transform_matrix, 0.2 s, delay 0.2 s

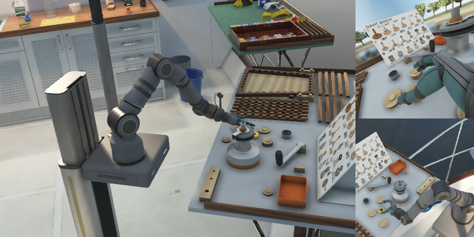R 504 309 79, 74 52 -42, 58 -82 0, 73, tips 12 -3 104, 18 82 105, 3 82 106. Base. Camera 727 -1302 1003, -28 83 -48, 96 28 -8
matrix: 0.343 0.575 0.743 0.504 0.246 -0.818 0.520 0.309 0.907 0.004 -0.422 0.079; gripper: 0.073; thumb: 0.012 -0.003 0.104; index: 0.018 0.082 0.105; middle: 0.003 0.082 0.106
base: 0.000 0.000 0.000

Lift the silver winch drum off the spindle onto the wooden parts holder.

matrix: 0.169 0.127 0.977 0.426 0.006 -0.992 0.128 0.214 0.986 -0.016 -0.168 0.098
